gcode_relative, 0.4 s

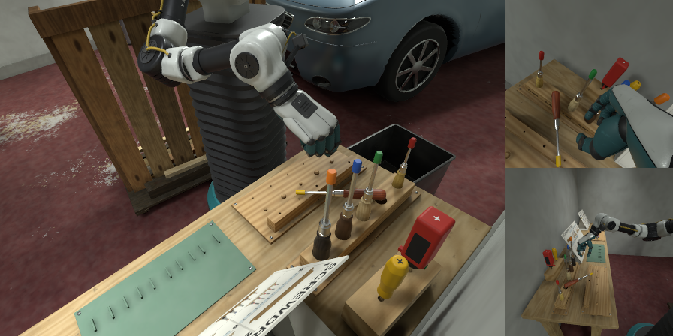R 503 -470 208, 4 21 -98, 98 -20 0, 14, tips 16 26 124, 16 67 125, 6 44 73, -10 40 65, -21 39 58. Base. Camera 654 -923 598, -43 60 -68, 85 51 -9

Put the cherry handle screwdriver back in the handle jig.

G91 G1 X9.0 Y8.0 Z-24.8 A4.9 B-1.0 C-14.4 S22.1
M100 (thumb) -0.2 -6.0 1.6
M100 (index) -0.5 7.2 1.5
M100 (middle) 0.0 -0.6 1.2
M100 (ring) 0.0 0.0 1.3
M100 (little) 0.4 0.0 0.9
